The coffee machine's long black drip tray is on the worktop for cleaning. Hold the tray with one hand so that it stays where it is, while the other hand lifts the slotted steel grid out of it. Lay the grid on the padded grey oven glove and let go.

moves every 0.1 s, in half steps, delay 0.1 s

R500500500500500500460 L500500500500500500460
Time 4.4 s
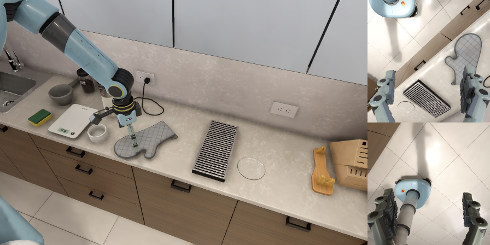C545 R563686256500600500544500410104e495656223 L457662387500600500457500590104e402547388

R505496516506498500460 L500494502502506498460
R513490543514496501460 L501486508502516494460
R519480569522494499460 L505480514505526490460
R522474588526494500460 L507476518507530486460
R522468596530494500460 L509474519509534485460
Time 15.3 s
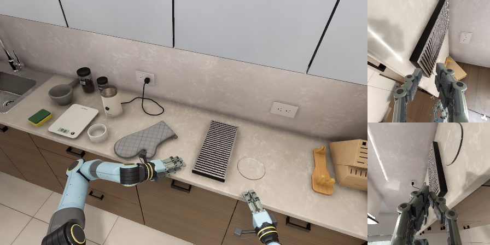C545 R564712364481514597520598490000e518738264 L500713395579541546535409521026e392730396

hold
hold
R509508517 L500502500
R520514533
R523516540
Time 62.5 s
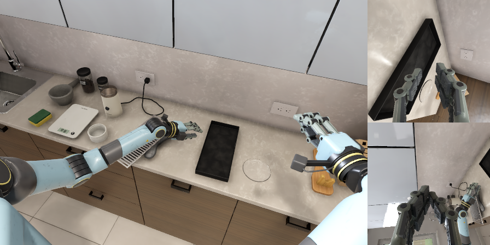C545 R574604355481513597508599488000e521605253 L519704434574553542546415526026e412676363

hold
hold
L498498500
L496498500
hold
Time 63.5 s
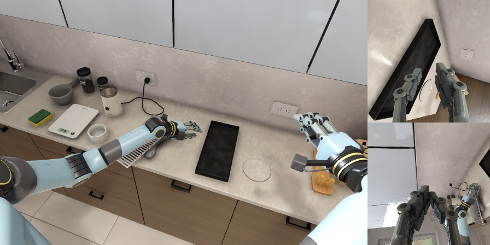C545 R574604355481513597508599488000e521605253 L518704434574553542546415526026e411676363

hold
hold
hold
hold
hold
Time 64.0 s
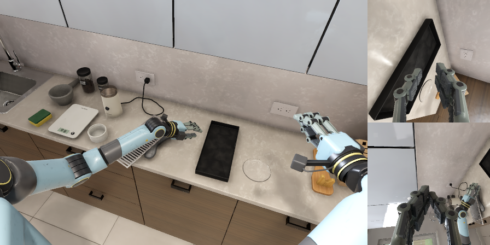C545 R574604355481513597508599488000e521605253 L518704434574553542546415526026e411676363

done
